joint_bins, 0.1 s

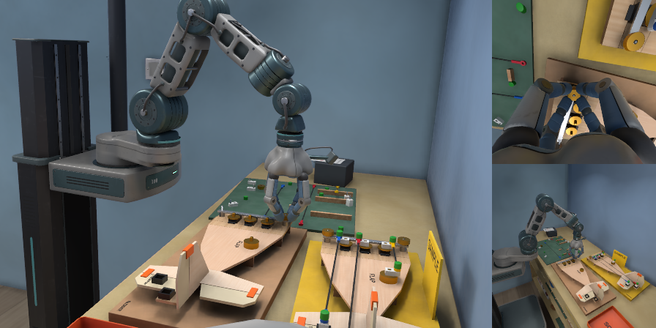R joints 20 -15 21 114 0 45 112, 569 -91 881, 0 0 -100, -46 -89 0, 17, tips 0 -18 157, 18 0 157, 0 18 158, -18 0 157. Torso joints 576. Base. Camera 848 -1126 1254, -34 91 -24, 93 35 4

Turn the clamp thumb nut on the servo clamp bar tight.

128 128 128 128 128 128 128 4 128 123 130 134 128 131 128 135 132 121 128 132 128 128 128 128
